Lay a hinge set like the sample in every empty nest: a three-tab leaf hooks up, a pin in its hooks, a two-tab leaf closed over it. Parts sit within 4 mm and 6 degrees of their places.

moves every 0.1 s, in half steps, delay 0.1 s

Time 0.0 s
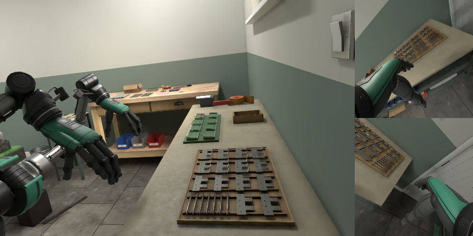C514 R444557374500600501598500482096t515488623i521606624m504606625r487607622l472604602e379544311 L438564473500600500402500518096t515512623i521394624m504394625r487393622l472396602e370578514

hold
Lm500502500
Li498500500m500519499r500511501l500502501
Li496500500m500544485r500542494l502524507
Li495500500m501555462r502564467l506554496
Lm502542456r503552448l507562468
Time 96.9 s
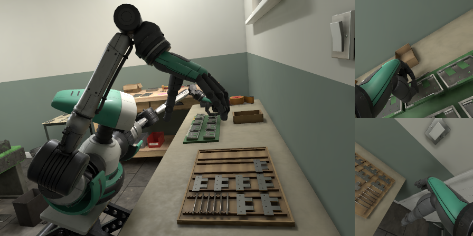C514 R503531379500600501599500484096t515488623i521606624m504606625r487607622l472604602e430550372 L541601627512597480403516518000t518461606i519446608m507455565r490457557l478458552e444585605

L488510500496510501500
L490512501496508501500
L494514499
L496516499
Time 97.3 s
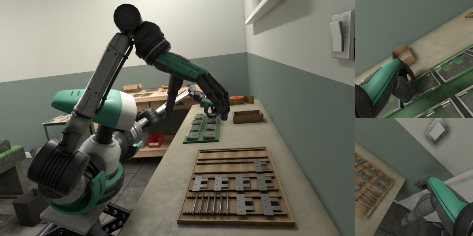C514 R503531379500600501599500484096t515488623i521606624m504606625r487607622l472604602e430550372 L539604627510597476404516524000t518461606i519446608m507455565r490457557l478458552e444585605

L498514500
L498510500
L500506500
hold
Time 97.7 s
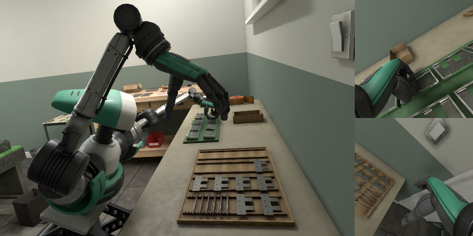C514 R503531379500600501599500484096t515488623i521606624m504606625r487607622l472604602e430550372 L538606627510597476404516524000t518461606i519446608m507455565r490457557l478458552e443586606

hold
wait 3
L498496500
hold
hold
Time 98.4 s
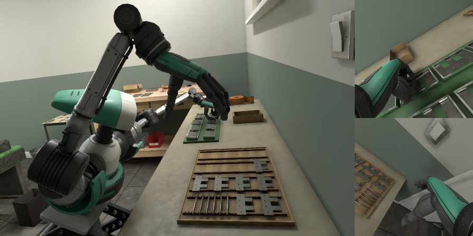C514 R503531379500600501599500484096t515488623i521606624m504606625r487607622l472604602e430550372 L538606627510597476404516524000t518461606i519446608m507455565r490457557l478458552e443586606

hold
Lt500499500i501502499
Lt500501500i500501500
Li500499500
Lt500502500i499498500
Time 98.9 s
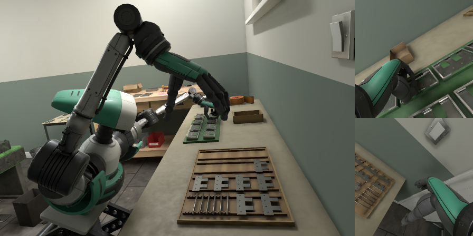C514 R503531379500600501599500484096t515488623i521606624m504606625r487607622l472604602e430550372 L538606627510597476404516524000t518462606i519446608m507455565r490457557l478458552e443586606

Lt500503500i500497500
Lt500504500i499494500m500500502r500501502l500501501
Lt500502500m500499503r500500503l500500503
Lt500501500m500501507r500500504l501502505
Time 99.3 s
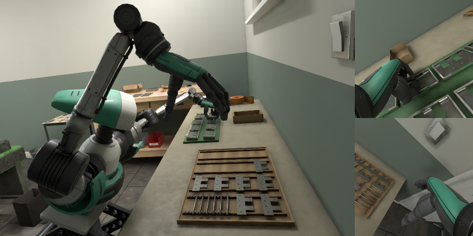C514 R503531379500600501599500484096t515488623i521606624m504606625r487607622l472604602e430550372 L538606627510597476404516524002t518465606i518442608m507455566r490458558l478459552e443586606

Lm500501507r500500504l500501503
Lm500502504r500500503l500500503
L504500499m500500503r500500502l500500502
L513500494r500500502
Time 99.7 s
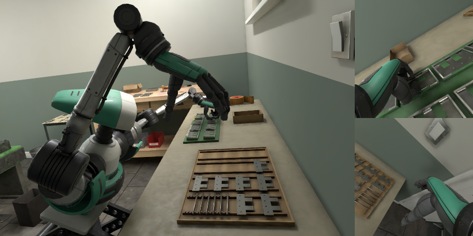C514 R503531379500600501599500484096t515488623i521606624m504606625r487607622l472604602e430550372 L538606627510597476404516524003t518466606i518440608m507456572r490458562l478460556e443586606

L517502490l501500501
L513502494l501500501
L508500497r500501501
L502496500
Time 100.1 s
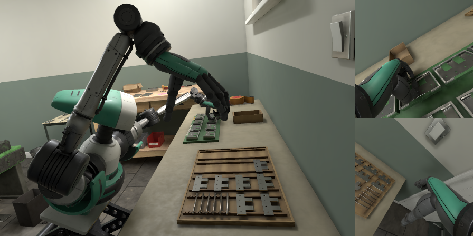C514 R503531379500600501599500484096t515488623i521606624m504606625r487607622l472604602e430550372 L541607626510597476404516524003t518466606i518440608m507456574r490458564l478460558e446585605

L500492500r500501501l500501501
L498488500r500501501
L498478498
L499468494
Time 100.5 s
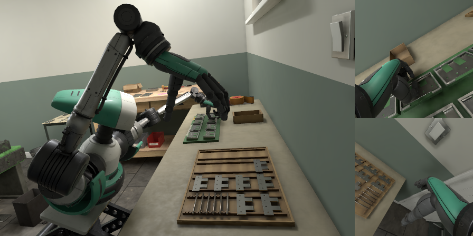C514 R503531379500600501599500484096t515488623i521606624m504606625r487607622l472604602e430550372 L541605626510597476404516524003t518466606i518440608m507456574r490459565l478461559e446585604

L495462477
L490466452
L483476427
L478486406500500498500
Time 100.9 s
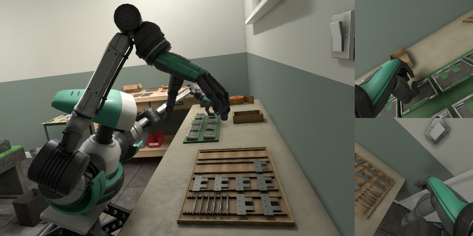C514 R503531379500600501599500484096t515488623i521606624m504606625r487607622l472604602e430550372 L541599621510597476404516524003t518466606i518440608m507456574r490460566l478461559e444585605

L473494394
L474498388500500500500
L474500388500500500500
L474500388500500500500
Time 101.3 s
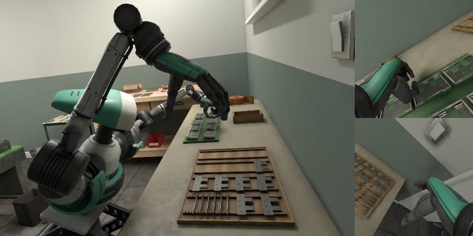C514 R503531379500600501599500484096t515488623i521606624m504606625r487607622l472604602e430550372 L536597597511597478404516524003t518466606i518440608m507456574r490460566l478461559e431588609

L474500390502500500500
L474500390502500498500e492506503
L474500390e500506502
L474500390500498500500e508502499
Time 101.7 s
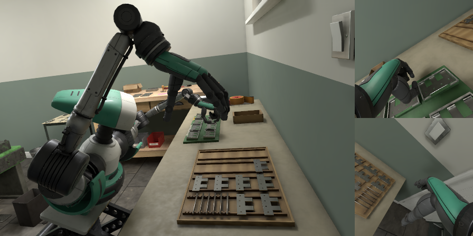C514 R503531379500600501599500484096t515488623i521606624m504606625r487607622l472604602e430550372 L531597573512597480404517524003t518466606i518440608m507456574r490460566l478461559e428589609

L476498390502498500500
L474500390502500498500
L474500390502500498500
L474500390
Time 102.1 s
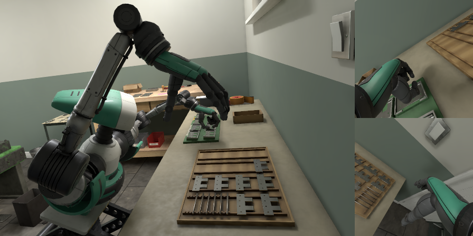C514 R503531379500600501599500484096t515488623i521606624m504606625r487607622l472604602e430550372 L526597550513597481404517523003t518466606i518440608m507456574r490460566l478461559e433588608

L476500390502498500500
L476500390504498499500
L476500392e574476473
L474500392502498498500e577470468
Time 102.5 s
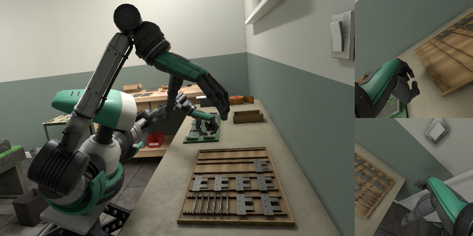C514 R503531379500600501599500484096t515488623i521606624m504606625r487607622l472604602e430550372 L522597529514598484404517522003t518466606i518440608m507456574r490460566l478461559e443585606

L474500392502498498500e583466454
L474502392504498499500e586466445
L476500392e585464432
L476498390502498498500e585464420
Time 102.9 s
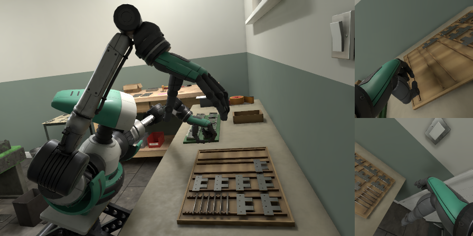C514 R503532379500600501599500484096t515488623i521606624m504606625r487607622l472604602e430550372 L517597506515598486404518521003t518466606i518440608m507456574r490460566l478461559e460578596

L476500390504498499500e580462410
L476500390e571462400
L476498392502498498500e560464395
L476500392502498498500e551468388
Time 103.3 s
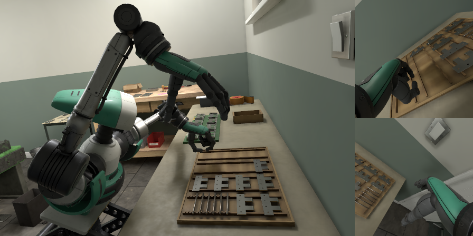C514 R503531379500600501599500484096t515488623i521606624m504606625r487607622l472604602e429550372 L513597482516598489404518520003t518466606i518440608m507456574r490460566l478461559e477570577

L474500390502500498500e539470384
L474500390502500498500e527470385
L476500392502498498500
L476498392502498498500
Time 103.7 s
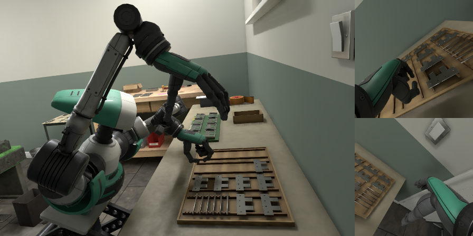C514 R503531379500600501599500484096t515488623i521606624m504606625r487607622l472604602e430550372 L508597459517598491404519519003t518466606i518440608m507456574r490460566l478461559e486563553

L476500390502498498500
L476500390502500498500e487484385
L477504396502500498500
L478508408
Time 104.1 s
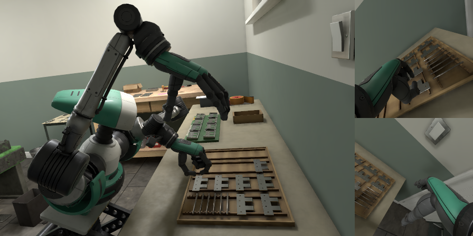C514 R503531379500600501599500484096t515488623i521606624m504606625r487607622l472604602e429550372 L503597433518598495404519518003t518466606i518440608m507456574r490460566l478461559e485559522

L481518427500500498500
L487522444500500498500
L493522463500498498500
L495516477
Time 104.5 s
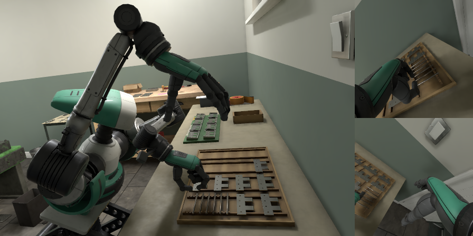C514 R503532378500600501599500484096t515488623i521606624m504606625r487607622l472604602e429550372 L499601419519598496404519518003t518466606i518440608m507456574r490460566l478461559e482561510

L498510488500500498500
hold
hold
hold
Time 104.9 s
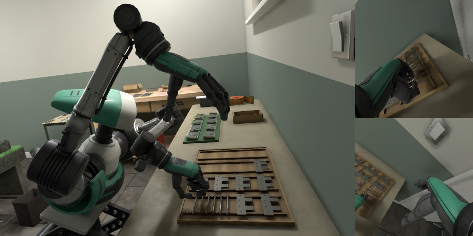C514 R503531379500600501599500484096t515488623i521606624m504606625r487607622l472604602e429550372 L499603416520598497404520518003t518466606i518440608m507456574r490460566l478461559e481563506

L498510500
L496520499
L498522502
L500516502e502500500
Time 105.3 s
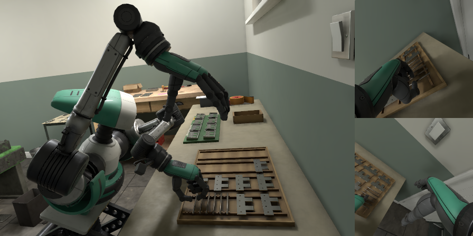C514 R503531378500600501599500484096t515488623i521606624m504606625r487607622l472604602e429550372 L499607416520598497404520518003t518466606i518440608m507456574r490460566l478461559e482564506

L500510500
L498504500
L498502500
hold
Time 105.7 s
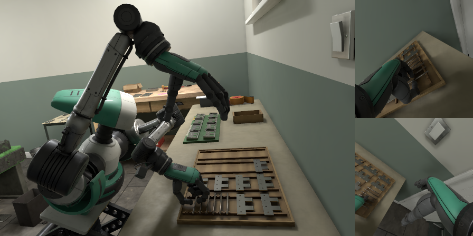C514 R503531379500600501599500484096t515488623i521606624m504606625r487607622l472604602e429550372 L499608416520598497404520518003t518466606i518440608m507456574r490460566l478461559e482564506

hold
hold
Lt500497500i501504500
Lt500496500i501505500
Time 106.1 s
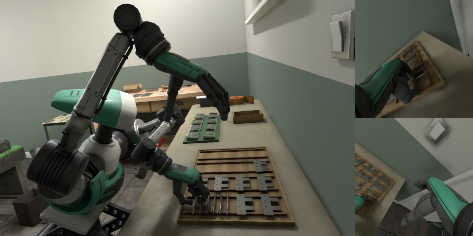C514 R503531379500600501599500484096t515488623i521606624m504606625r487607622l472604602e429550372 L499608416520598497404520518002t518465606i518440608m507456574r490460566l478461559e482564506

Li501505500
Li500505500
Li500505500
Lt500499500i500500499
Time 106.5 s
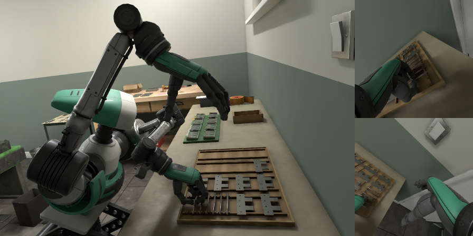C514 R503531379500600501599500484096t515488623i521606624m504606625r487607622l472604602e429550372 L499608416520598497404520518000t518462606i519445609m507456574r490460566l478461559e482564506

Lt500497500i500499499
Lt500496500
L498498502
L500492500t500500499i501502499
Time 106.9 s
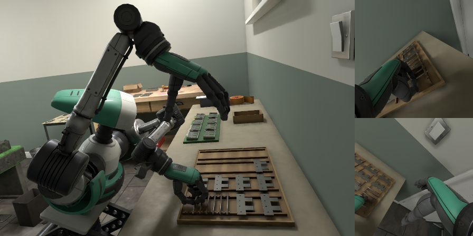C514 R503531379500600501599500484096t515488623i521606624m504606625r487607622l472604602e429550372 L498608416520598497404520518000t518459607i519444608m507456574r490460566l478461559e482564506

L500482500t500498498i501505498m500500497r500500498l501499498
L501470504r500500497
L502462514t500497498m500500497l501499497
L508462535m500500497r500500497
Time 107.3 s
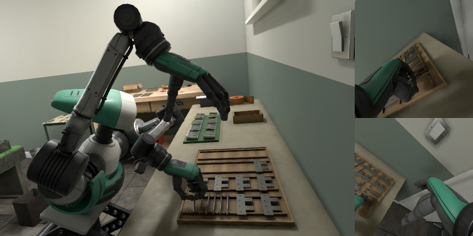C514 R503531378500600501599500484096t515488623i521606624m504606625r487607622l472604602e429550372 L499604416520598497404520518000t518460606i519445608m507456571r490460564l479460558e481563507

L513468558m500500497r500500497l500500498e509470556
L517476583m500500497l500500498e515470587
L521486602498500502500m500500497r500500497l500500498e521488602
L522496608e522504612
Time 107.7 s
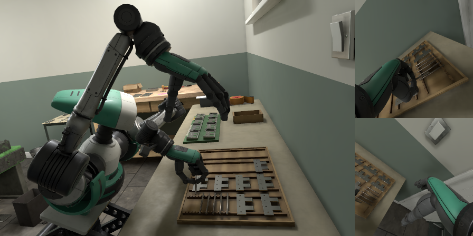C514 R503531378500600501599500484096t515488623i521606624m504606625r487607622l472604602e429550372 L502598433520598495404520518000t518460606i519445608m507456567r490460560l479460555e485558524

L522500608m500500497r500499498l500499498e514508613
L522500608500500502500e506514612
L523498606e497516615
L522500608500500502500r500499499e487520613
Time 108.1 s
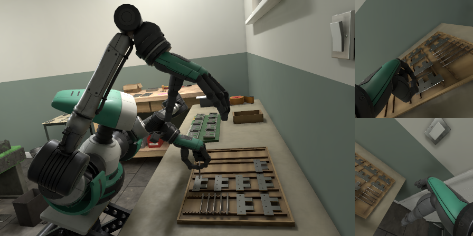C514 R503531378500600501599500484096t515488623i521606624m504606625r487607622l472604602e429550372 L507597456519598494404520518000t518460606i519445608m507456565r490459558l478459553e486560548

L522500608498502502500e477526614
L523500606e469532613
L523498606498500502500e458530607
L523500606498500502500e448536606
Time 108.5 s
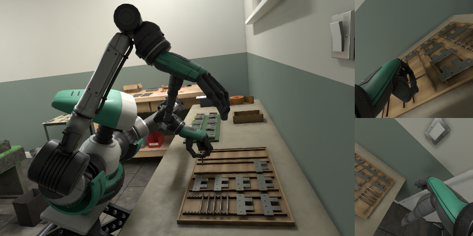C514 R503531379500600501599500484096t515488623i521606624m504606625r487607622l472604602e430550372 L511598476519598492404520518000t518460606i519445608m507456564r490458558l478459553e481565567

L521496606498500502500e439536601
L521500606498500504500e432540592
L525496604e425536583
L523500606498500502500e420540574
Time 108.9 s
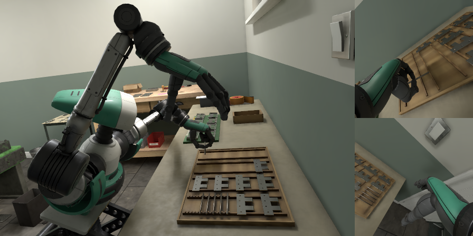C514 R503531379500600501599500484096t515488623i521606624m504606625r487607622l472604602e429550372 L515597498517598490403518518000t518460606i519445608m507456564r490458558l478459553e468572588

L523498606498500502500e417540566
L525498606498500502500
L525498606498500502500
L523498606496500501500
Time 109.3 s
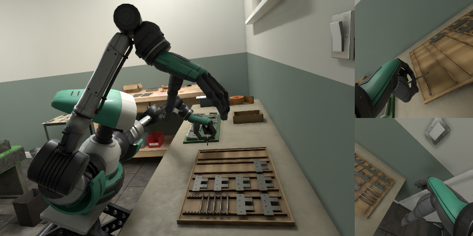C514 R503531379500600501599500484096t515488623i521606624m504606625r487607622l472604602e429550372 L520597524515598488403517518000t518460606i519445608m507456564r490458558l478459553e447583604

L525498606
L525498606498502500500
L523498606498502502500
L523500606498500502500
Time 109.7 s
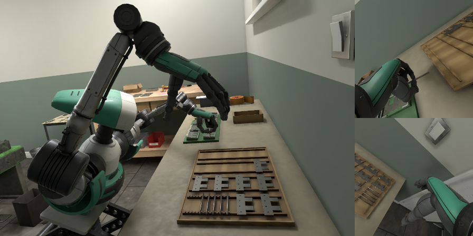C514 R503531379500600501599500484096t515488623i521606624m504606625r487607622l472604602e430550372 L525597547514598485403517519000t518460606i519445608m507456564r490458558l478459553e433588608

L525498606498500500500
L525498606498500500500
L525498606498500502500e485510504
L525500606498500502500e496508503
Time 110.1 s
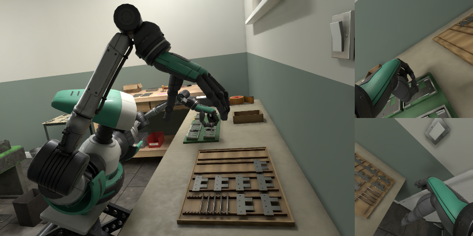C514 R503531379500600501599500484096t515488623i521606624m504606625r487607622l472604602e430550372 L529597567514598483403517518000t518460606i519445608m507456564r490458558l478459553e428589609

L523500604e500506500
L520502593498500500500
L516508579
L514512562
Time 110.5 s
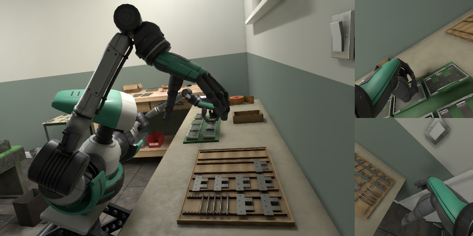C514 R503531379500600501599500484096t515488623i521606624m504606625r487607622l472604602e430550372 L534598589513597481403516519000t518460606i519445608m507456564r490458558l478459553e428590609

L510514546500500500500
L506514531498500502500
L504510519
hold
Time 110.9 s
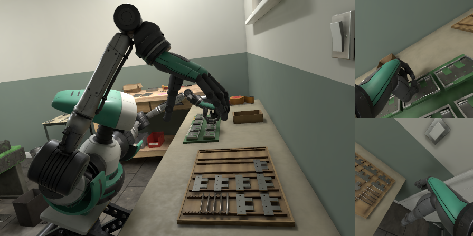C514 R503531379500600501599500484096t515488623i521606624m504606625r487607622l472604602e430550372 L535601596512597480403516519000t518460606i519445608m507456564r490458558l478459553e429590609

hold
hold
hold
L494504501494504501500
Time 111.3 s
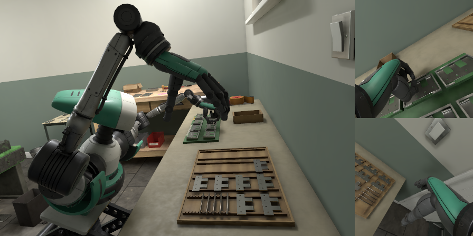C514 R503531379500600501599500484096t515488623i521606624m504606625r487607622l472604602e430550372 L535601597512597480403516519000t518460606i519445608m507456564r490458558l478459553e429590609

L490508503488508502500
L489510505487508504500
L491510505492504503500
L496512501496502501500
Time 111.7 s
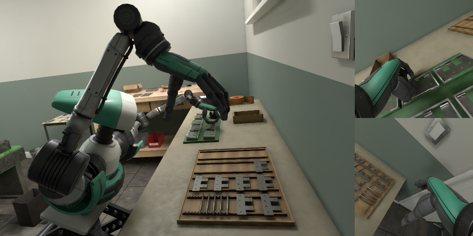C514 R503531379500600501599500484096t515488623i521606624m504606625r487607622l472604602e430550372 L533604597509596472404515522000t518460606i519445608m507456564r490458558l478459553e428590609

L498514500
L498512500
L498508500
L500504500
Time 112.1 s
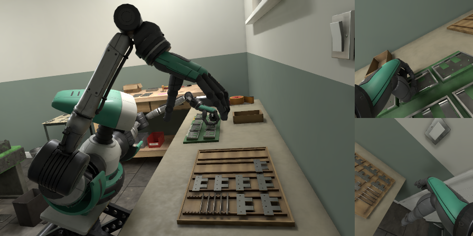C514 R503531379500600501599500484096t515488623i521606624m504606625r487607622l472604602e430550372 L533606597508595471404515522000t518460606i519445608m507456564r490458558l478459553e427590609

hold
hold
Lt501496498
Lt501497499i500502499
Lt500499500i500501500
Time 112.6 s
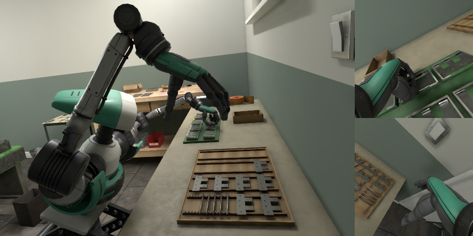C514 R503531379500600501599500484096t515488623i521606624m504606625r487607622l472604602e430550372 L533606597508595471404515522000t518460606i519445608m507456564r490458558l478459553e427590609

Lt500501500i500499500
Lt500502500
Lt500503500i500498500
Lt500504500i500496500m500500502r500500501l500500501
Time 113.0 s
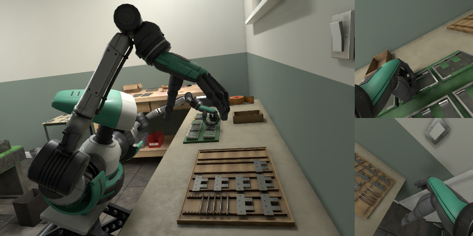C514 R503531379500600501599500484096t515488623i521606624m504606625r487607622l472604602e430550372 L533606597508595471404515522000t518462607i519444608m507456564r490458558l478459553e427590609

Lt500504500m500501505r500501504
Li499497500m500500506l501503503
Lm499500506r500500504l501502503
Lm499500505r500499503l501501503
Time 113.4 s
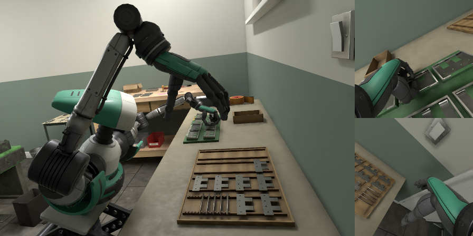C514 R503531379500600501599500484096t515488623i521606624m504606625r487607622l472604602e430550372 L533606597508595471404515522002t518465606i519441608m507457569r490459561l478460554e427590609

Lm500500502r500500502l500500502
L507500495m500500502r500500502l500500502
L515500492l500500502
L517500494r500500502
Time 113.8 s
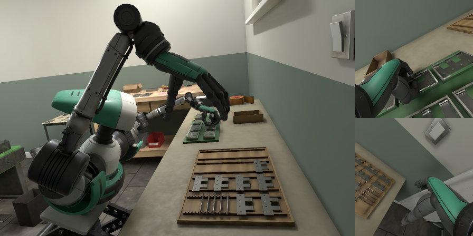C514 R503531379500600501599500484096t515488623i521606624m504606625r487607622l472604602e430550372 L534606596508595471404515522003t518466607i518440608m506457573r490459564l479461558e429590609

L510500497r500501501l500500502
L504498499r500501501
L500496500
L500490500
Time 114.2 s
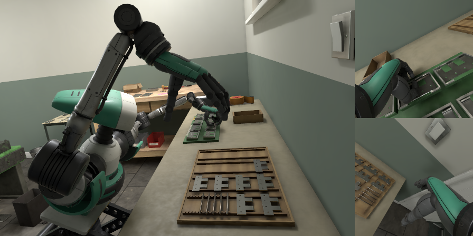C514 R503531379500600501599500484096t515488623i521606624m504606625r487607622l472604602e430550372 L536606596508595471404515522003t518466607i518440608m506457574r490460566l478461560e430590609

L500484500
L499474496
L497466490
L492464467
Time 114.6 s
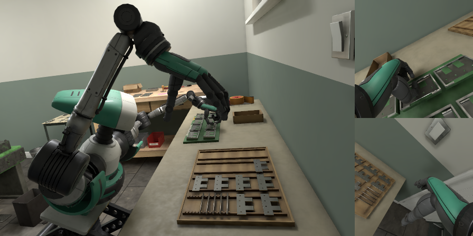C514 R503531379500600501599500484096t515488623i521606624m504606625r487607622l472604602e430550372 L536602595508595471404515522003t518466607i518440608m506457574r490460566l478461560e431589609

L487470444
L482478419
L481488401500500498500
L478496392502500498500
